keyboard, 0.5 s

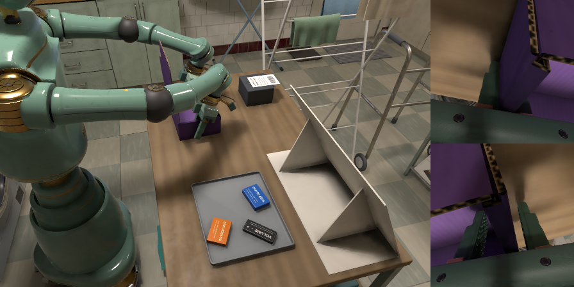R -70 703 823, -37 90 -24, 31 -12 -94, 38. L -134 702 1037, -40 91 -12, 28 0 -96, 9. Base. Camera 726, 0 68 74, 100 0 0

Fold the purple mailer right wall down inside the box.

L> a1 f6 w5 i5 j2 z29
